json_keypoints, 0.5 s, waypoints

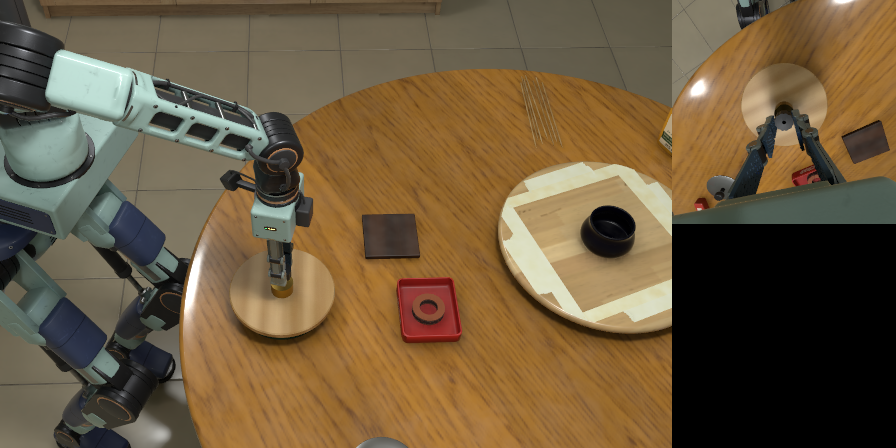R 460 -33 109, 1 -1 -100, -13 99 -1, 29. Base. Camera 786 -791 1224, -19 61 -77, 95 32 2
{"arm": {"points": [458.9, -32.0, 229.1, 462.9, -57.0, 109.3, 456.6, -8.7, 108.9]}, "base": [0.0, 0.0, 0.000]}

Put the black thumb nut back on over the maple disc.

{"arm": {"points": [459.3, -31.8, 221.1, 460.6, -43.1, 101.2, 458.1, -23.3, 101.0]}, "base": [0.1, 0.0, 0.000]}
